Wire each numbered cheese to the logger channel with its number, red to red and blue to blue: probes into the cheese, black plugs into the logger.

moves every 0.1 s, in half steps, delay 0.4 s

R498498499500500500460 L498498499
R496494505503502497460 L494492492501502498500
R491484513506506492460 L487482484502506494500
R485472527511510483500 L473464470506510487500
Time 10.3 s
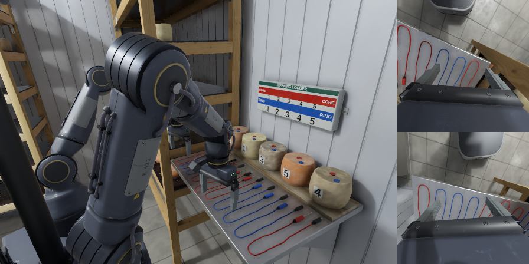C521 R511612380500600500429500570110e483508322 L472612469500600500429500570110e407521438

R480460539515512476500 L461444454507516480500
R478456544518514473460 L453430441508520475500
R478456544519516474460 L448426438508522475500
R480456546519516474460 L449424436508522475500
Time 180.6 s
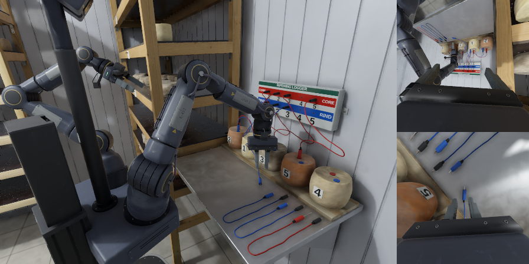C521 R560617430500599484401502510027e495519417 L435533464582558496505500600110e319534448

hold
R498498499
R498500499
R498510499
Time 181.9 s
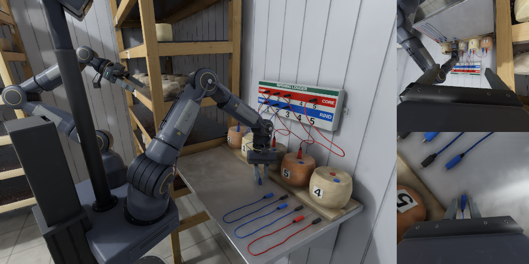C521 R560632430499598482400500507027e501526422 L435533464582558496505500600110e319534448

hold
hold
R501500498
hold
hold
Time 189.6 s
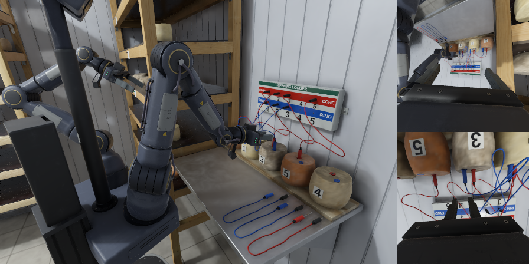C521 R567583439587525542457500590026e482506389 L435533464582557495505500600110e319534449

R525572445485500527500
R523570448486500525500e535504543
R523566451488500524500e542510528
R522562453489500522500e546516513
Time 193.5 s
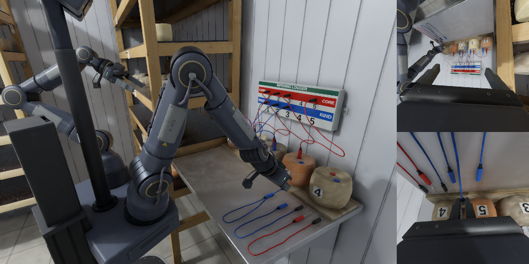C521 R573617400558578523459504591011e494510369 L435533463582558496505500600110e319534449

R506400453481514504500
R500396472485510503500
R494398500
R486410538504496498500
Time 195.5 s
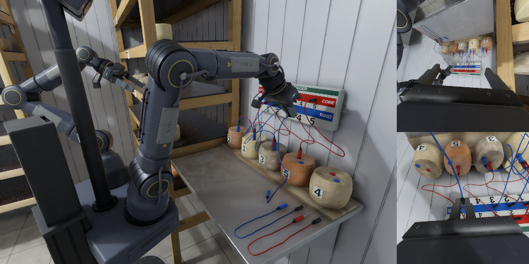C521 R584558426557577528456500590010e486508365 L435533463582558496505500600110e319534448

R530504515e531512513
R528504513
R525504511
hold
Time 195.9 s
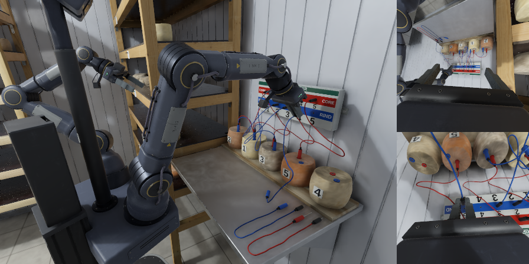C521 R590559429557577528456500590010e492509369 L435533463582558496505500600110e319534448

R503500503
hold
hold
hold
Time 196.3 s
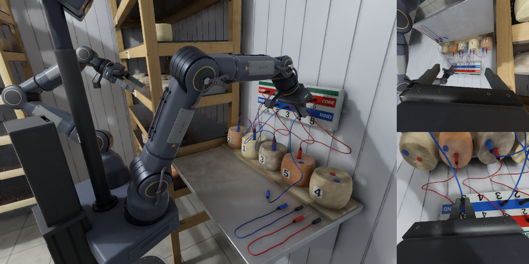C521 R596561432557577528456500590010e498512372 L435533463582558496505500600110e319534448

hold
hold
R500498500
R506498502
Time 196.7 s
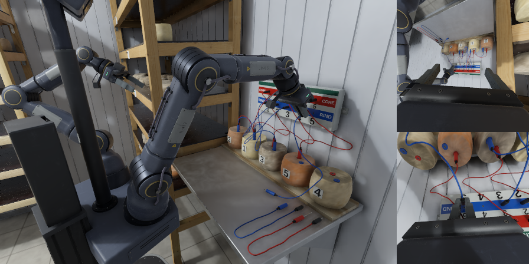C521 R597561432558577528456500590010e498512372 L435533463582558496505500600110e319534448

R512498508
R518498510
R519500511
R519498508
R519498508
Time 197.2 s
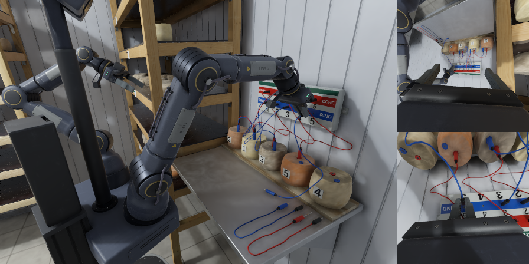C521 R598561432558577528456500590010e499512373 L435533463582558496505500600110e319534448

R519498508
R519498508
R522498511501500496500
R527496512504500493500
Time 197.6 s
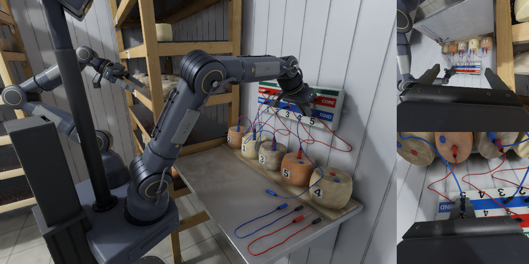C521 R602561435557577528456500590010e502514375 L435533463582558496505500600110e319534448

R532494514505502491500
R534494516505502491500
R532492514503500490500
R527494512502500491500
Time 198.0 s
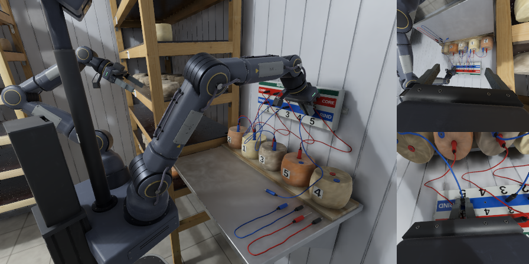C521 R604561436557577528456500590010e505516378 L435533463582557496505500600110e319534448

R507500501501500496500
R494502495500500500500
R490504494
hold
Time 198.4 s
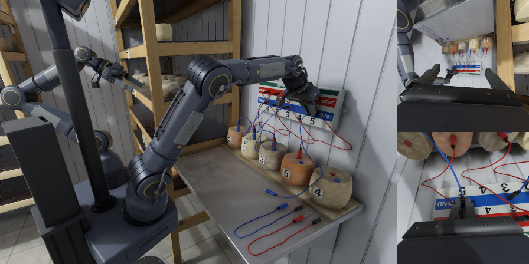C521 R607560437558576528456500590012e507517379 L434532463582557496505500600110e319534448

hold
hold
R491502495499500504510
R491502495499500504508
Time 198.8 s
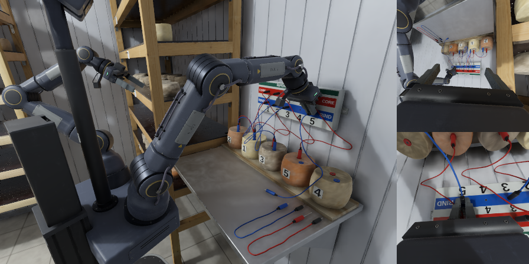C521 R607560437559576529456500590011e506516378 L435533464582558496505500600110e320534448

hold
hold
hold
hold
hold
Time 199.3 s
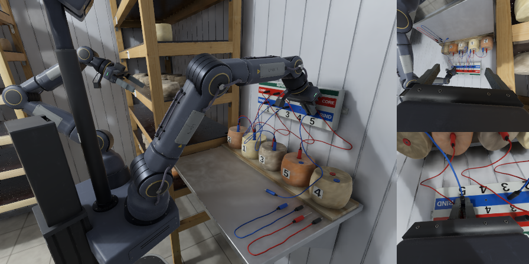C521 R607560437559575529456500590011e506516378 L435533464582558496505500600110e319534448

hold
hold
hold
hold
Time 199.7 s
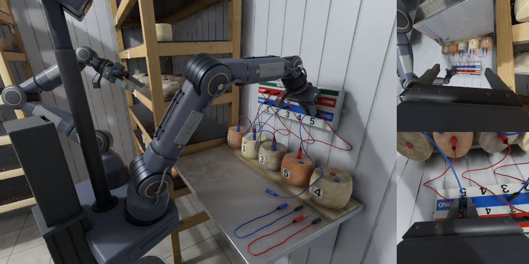C521 R606561436558576529456500590019e505516378 L435533463582558496505500600110e319534448

R488486495
R473474488500502503508
R445466472505508512500
R421474457512516526500
R403492447520526541500
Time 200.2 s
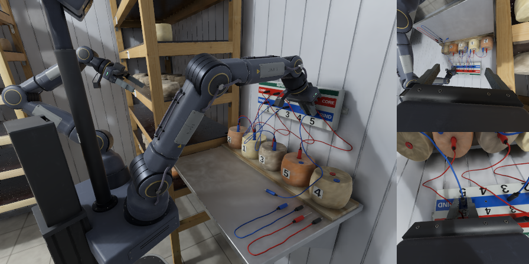C521 R606561436558577528456500590019e506516378 L435533463582558496505500600110e319534448

R398516445525532550500
R394528442526536556500
R398534445526538559500
R412552452522540561500
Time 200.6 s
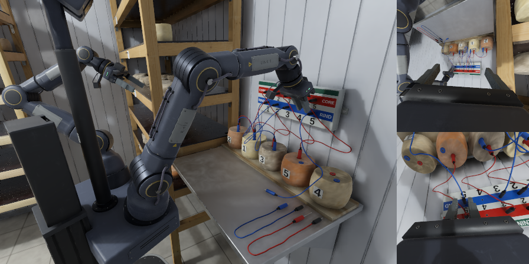C521 R593555430550582529464490593027e499512373 L435533463582558496505500600110e320534449

R430574462517542564500
R458596475509540563500
R482610484505538562500
R495614490502536557500
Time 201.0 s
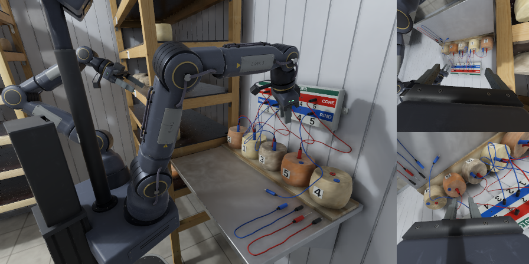C521 R573561419525590535498464593027e488509365 L435533463582558496505500600110e320534449

R498614493499534554500
R498610496499532551500
R498608496498530548500
R498594496499524538500
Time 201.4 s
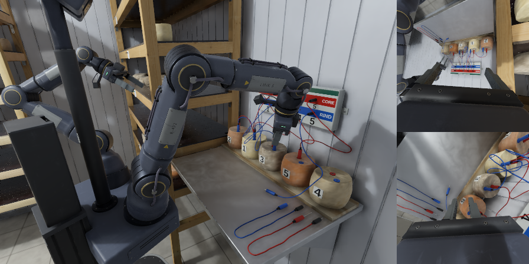C521 R565581414494592538540467586027e494510367 L435533463582558496505500600110e319534448

R497580497500518528500
R498568499497514519500
R498562499497510513500
R497554500498506512500
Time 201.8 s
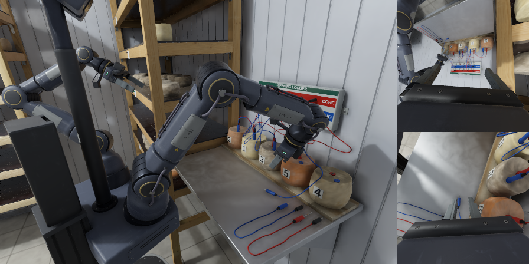C521 R565604413471586541566487574027e511520372 L435533463582558496505500600110e319534448

R497540500499504507500
R497524500
hold
R498498499
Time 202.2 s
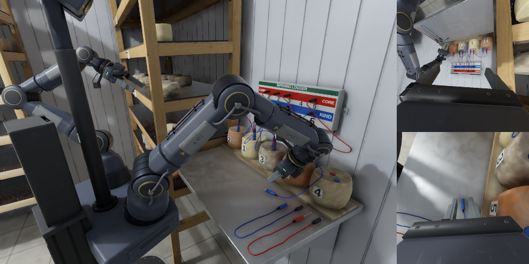C521 R565618413463582543574498568027e520528375 L435533463582558496505500600110e319534448

hold
R498500499
R497510500e505506494
R494522500
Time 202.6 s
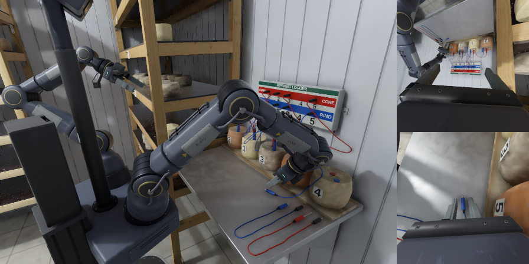C521 R565623413462582543575500566027e523531375 L435533463582558496505500600110e319534448

R494532500
R497536500
R497532500500500500500
R497526500
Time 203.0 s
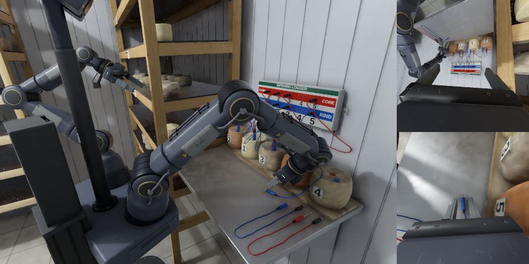C521 R565624413462582543575500567027e524532375 L435533463582558496505500600110e319534448

R498514499
hold
hold
R500500500500500500474
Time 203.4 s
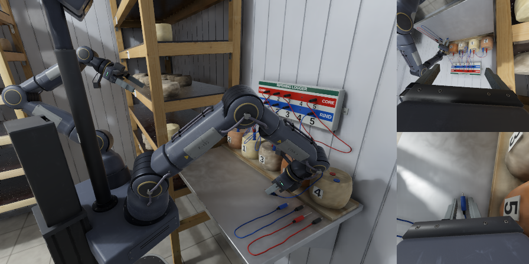C521 R564631413461581543575500567027e526535375 L435533463582558496505500600110e319534448

hold
hold
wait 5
R497500500
hold
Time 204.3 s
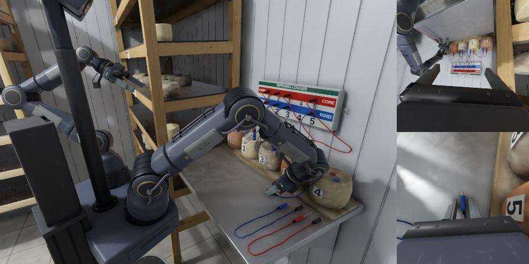C521 R564633413461581543575500567027e527536375 L435533463582558496505500600110e319534448

hold
hold
R497484500
R497466500500498497500
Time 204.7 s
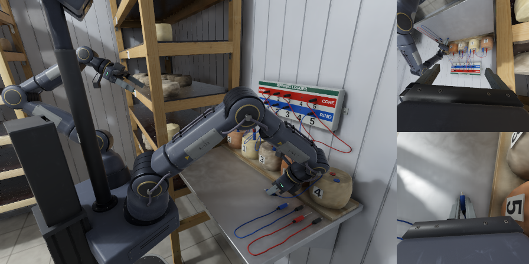C521 R564633413461581543575500567012e527536375 L435533463582558496505500600110e319534448

R500442500502492486500
R503426497504486474500
R504420495506480455500
R504424495508474444500
R504430495509470437500
R507430495507468436500
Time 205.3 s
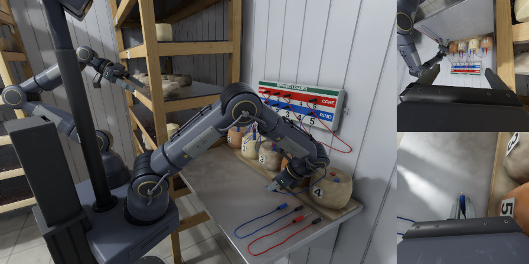C521 R564627413463583543573497568012e524532374 L435533463582558496505500600110e319534448

R512432495506468434500
R517438499500470435500
R526444501493470437500
R533446504487470434500
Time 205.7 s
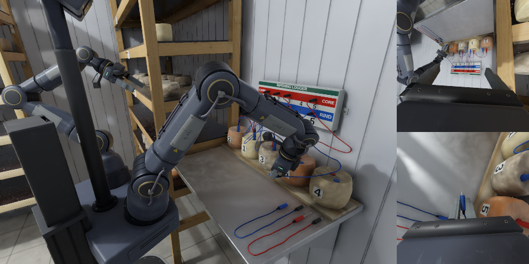C521 R566611412488589543554469578012e508518369 L435533463582558496505500600110e319534448

R540452505483472436500
R542456506479474435500
R545458509478476437500
R551458511475476437500
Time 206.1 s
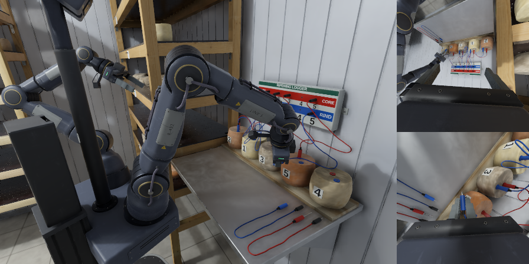C521 R569598412520587544515452587012e492510364 L435533463582558496505500600110e319534448

R561468515474478441500
R568480521476482445500
R560500522481488460500
R541518519488492477500
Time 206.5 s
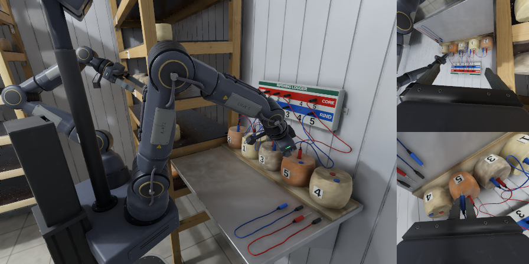C521 R578589413551576540478467592012e485508362 L435533463582558496505500600110e319534448

R523530509493496489500
R510536501497500495500
R501534498
R497530500
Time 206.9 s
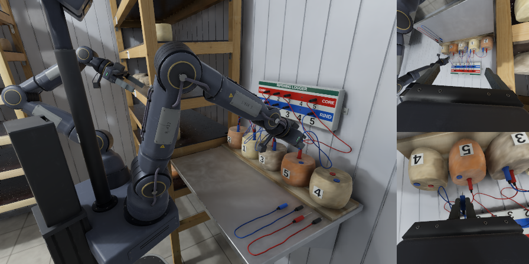C521 R591585417571560536458495591012e489509365 L435533463582558496505500600110e319534448

R498516499
R500506497
hold
R498498499
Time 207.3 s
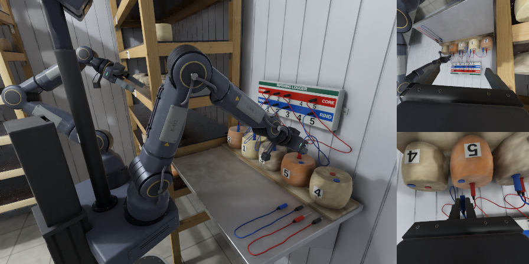C521 R594592419574557536456500590012e495510371 L435533463582558496505500600110e319534448

hold
hold
hold
hold
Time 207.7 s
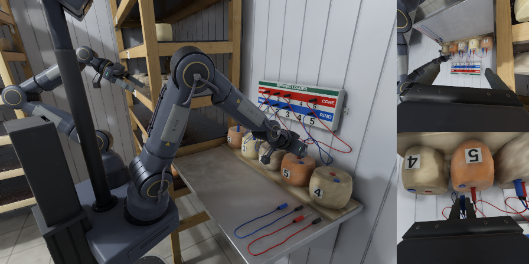C521 R594594418574557535457500590012e496511372 L435533463582558496505500600110e319534448

hold
R498500499
R498504499
R499508502500500503500
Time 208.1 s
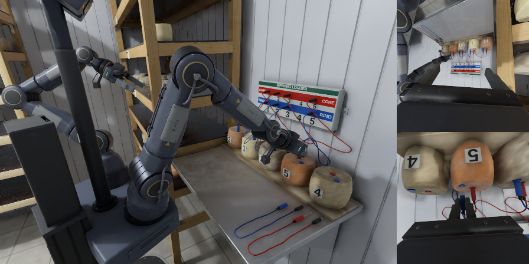C521 R594594418574557535457500590012e496511372 L435533463582558496505500600110e319534448

R499510502
R500510500
R498514499
R498516499
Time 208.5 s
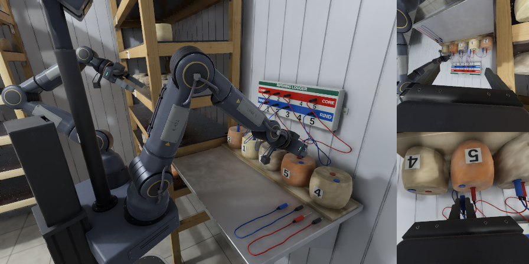C521 R594594418574557535457500590012e496511372 L435533463582558496505500600110e319534448

R498520499
R498522499
R498528499
R498532499
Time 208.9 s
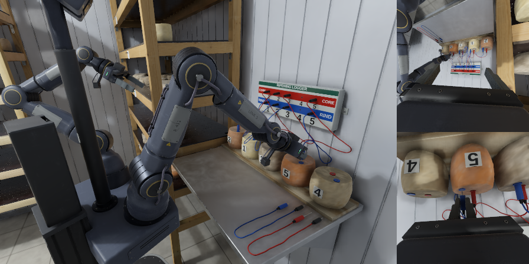C521 R594597419573558535457499590012e497511373 L435533463582558496505500600110e319534448

R498528499
R498522499
R498510499
R498498499
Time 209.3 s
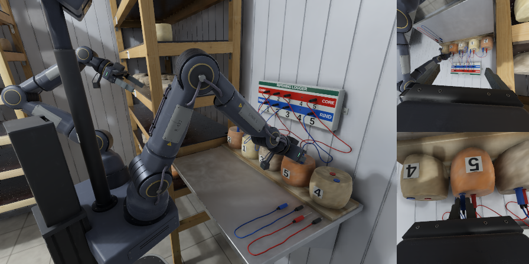C521 R594600418574557536457500590012e499512374 L435533463582557496505500600110e319534448

R498494499
hold
hold
R498494499500500500510
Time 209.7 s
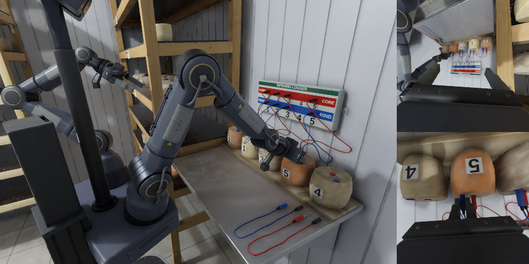C521 R594600419574556536457500590012e500512375 L435533463582557496505500600110e319534448

R498494499500500500507
hold
hold
hold
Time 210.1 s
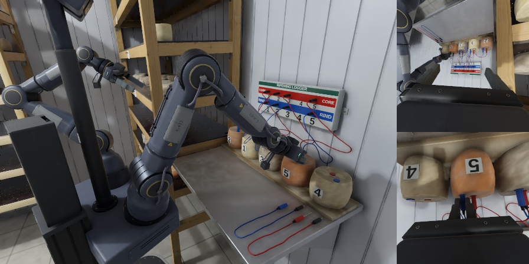C521 R594600419573558535457499590012e499512374 L435533463582558496505500600110e319534448

hold
R497502500
hold
hold
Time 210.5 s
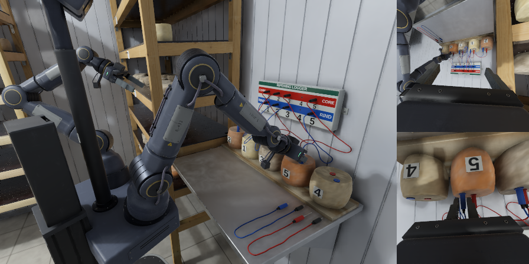C521 R594599418573558536457499590019e499512374 L435533463582558496505500600110e320534449

hold
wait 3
R499500502
hold
hold
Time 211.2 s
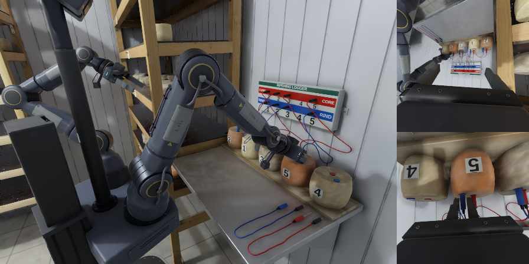C521 R594600419573558535457499590019e499512374 L435533463582558496505500600110e319534448

hold
R490486494
R479470488
R467448483
R459434481
R455438475499500504507
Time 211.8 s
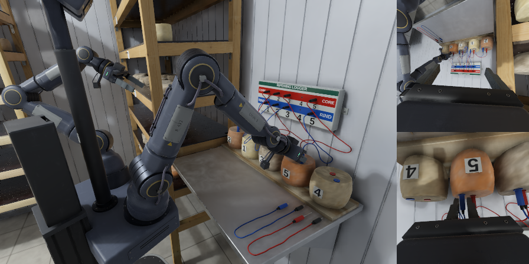C521 R594600419573559535457500590019e499512374 L435533463582558496505500600110e319534448

R456458468494498513500
R459474465492496522500
R459490462488494529500
R460522448484492541500
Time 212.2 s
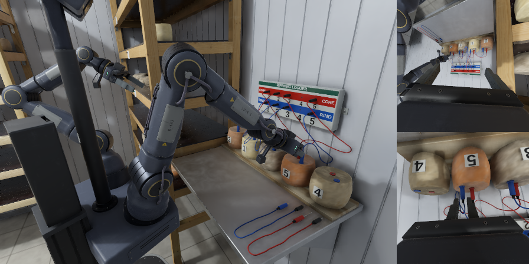C521 R588591416573558535457500590019e489508368 L435533463582558496505500600110e319534448

R471556436481494544500
R492582441487496531500
R513600451494500510500e556510529
R526604457497502497500
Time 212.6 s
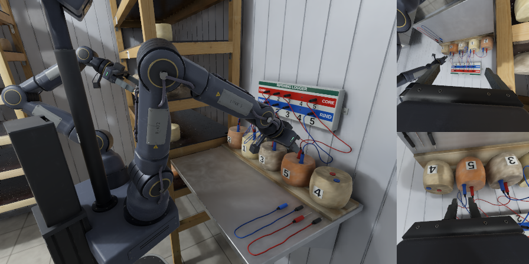C521 R579585409563570534455498589026e479507360 L435533463582558496505500600110e319534448

R528598461498504493500
R525584471498502493500
R517572477498502493500
R509554487
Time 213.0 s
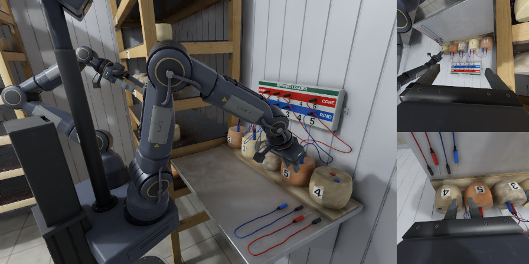C521 R577600397546584528453496588026e486508364 L435533463582558496505500600110e319534448

R504538493
hold
R498504499
hold
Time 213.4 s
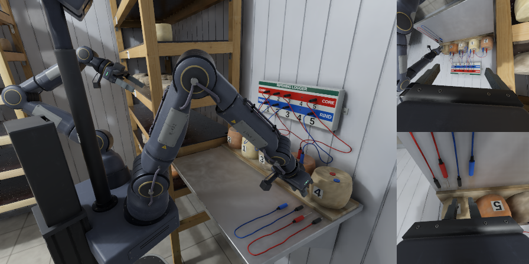C521 R582618391550582526454499589026e499513366 L435533463582558496505500600110e319534448

hold
R499510502
R499522502500502500500
R498532499
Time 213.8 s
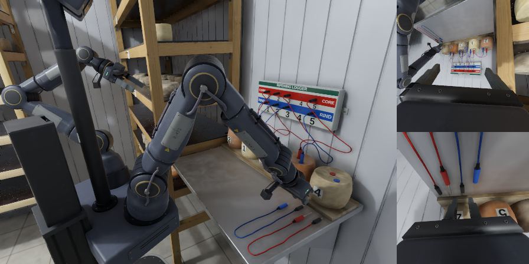C521 R583623390551582526454500589026e503516364 L435533463582558496505500600110e319534448

R498534499501502498500
R498532499
R497528500501502498500
R499516502
